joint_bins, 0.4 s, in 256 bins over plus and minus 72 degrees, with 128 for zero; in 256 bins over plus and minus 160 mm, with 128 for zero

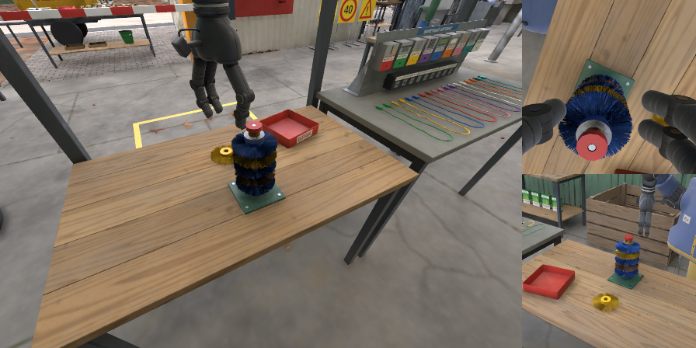R joints 140 16 -107 112 -69 44 141, 589 61 313, 0 0 -100, 70 72 0, 70, tips 0 -53 177, 15 40 178, -15 40 178. Torso joints 464. Camera 139 -6 535, 73 -3 -68, -4 -100 0

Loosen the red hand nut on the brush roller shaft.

130 135 119 124 124 130 135 89 128 135 127 128 121 127 128 121 127 128
